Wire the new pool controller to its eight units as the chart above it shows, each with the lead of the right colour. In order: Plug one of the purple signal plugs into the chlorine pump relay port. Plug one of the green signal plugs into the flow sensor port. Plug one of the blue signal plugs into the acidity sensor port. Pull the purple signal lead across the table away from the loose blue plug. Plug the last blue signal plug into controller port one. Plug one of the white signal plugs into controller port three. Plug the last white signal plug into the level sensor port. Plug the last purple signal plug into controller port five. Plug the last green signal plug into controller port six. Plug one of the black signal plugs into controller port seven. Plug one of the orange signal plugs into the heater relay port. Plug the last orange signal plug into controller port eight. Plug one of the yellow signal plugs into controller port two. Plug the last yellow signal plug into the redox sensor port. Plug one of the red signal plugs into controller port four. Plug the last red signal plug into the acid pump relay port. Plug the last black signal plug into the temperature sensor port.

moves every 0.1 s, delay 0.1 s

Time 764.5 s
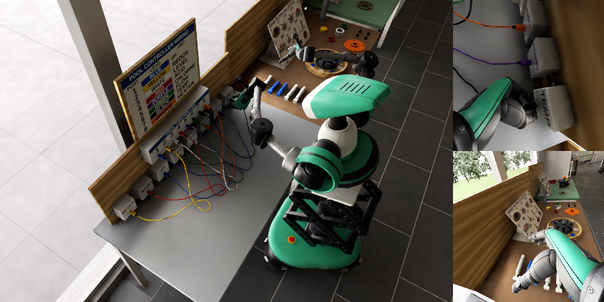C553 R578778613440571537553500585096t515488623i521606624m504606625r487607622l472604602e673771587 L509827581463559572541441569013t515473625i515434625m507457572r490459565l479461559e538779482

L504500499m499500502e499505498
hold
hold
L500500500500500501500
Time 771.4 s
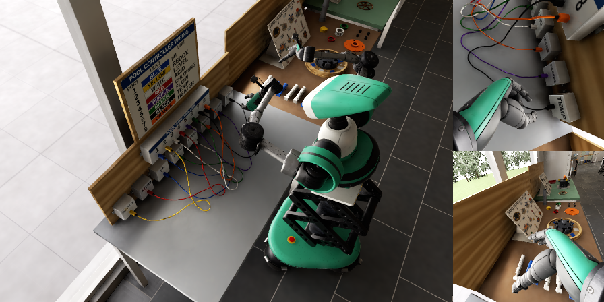C553 R578778613440571537553500585096t515488623i521606624m504606625r487607622l472604602e673770587 L525809562462557573544441568013t515473624i515433626m506457574r490460566l479461560e526771468

L521480478e500471492
L516484483e501473492
L511488488499499500500e503479496
L508493492e502486497
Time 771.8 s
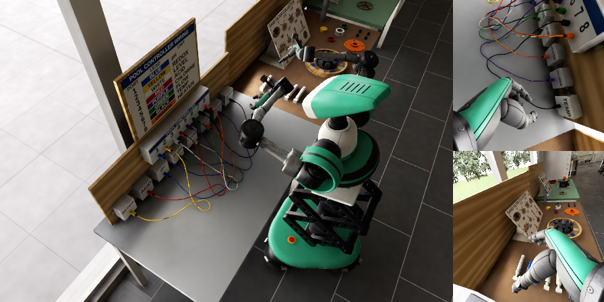C553 R578777613440571537553500585096t515488623i521606624m504606625r487607622l472604602e673770587 L534800552462556573544441568013t515473624i515433626m506457574r490460566l479461560e525760464

hold
L501498499
hold
hold
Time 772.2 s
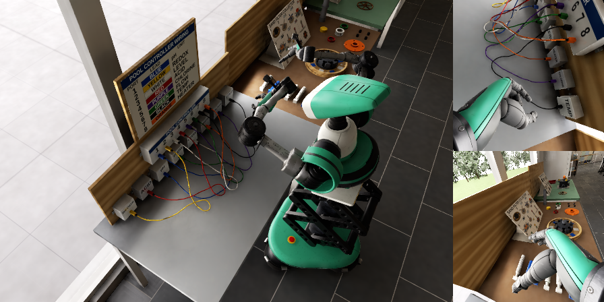C553 R578778613440571537553500585096t515488623i521606624m504606625r487607622l472604602e673771587 L536798550461557572543442569013t515473624i515433626m506457574r490460566l479461560e525757463

L500500500
hold
hold
hold
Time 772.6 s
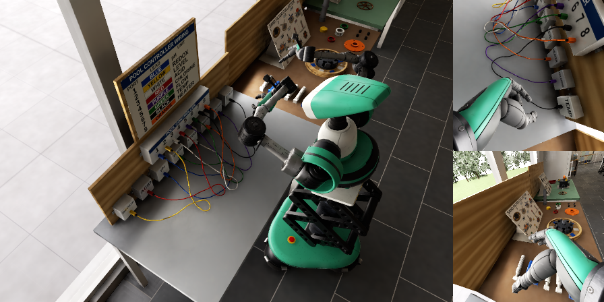C553 R578778613440571537553500585096t515488623i521606624m504606625r487607622l472604602e673771587 L537798550461557572543442569013t515473624i515433626m506457574r490460566l479461560e525757463

hold
hold
hold
hold
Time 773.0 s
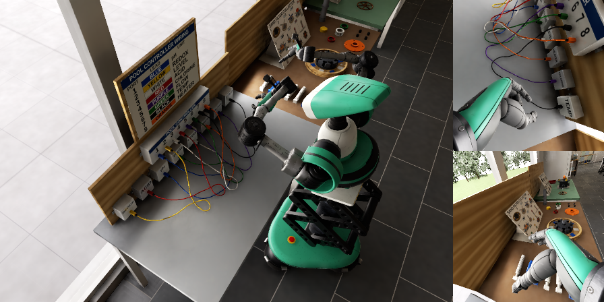C553 R578778613440571537553500585096t515488623i521606624m504606625r487607622l472604602e673771587 L537798550461557572543442569013t515473624i515433626m506457574r490460566l479461560e525757463

done
